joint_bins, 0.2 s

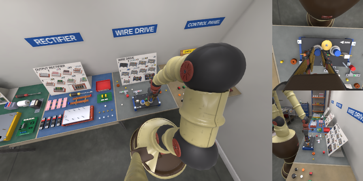R joints 8 -9 39 122 0 28 168, 368 -48 953, 0 0 -100, -6 100 0, 24. Torso joints 254. Base. Camera 41 176 1730, 50 -12 -86, -23 -97 0

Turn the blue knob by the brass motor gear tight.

128 128 128 128 128 128 128 66 128 128 128 128
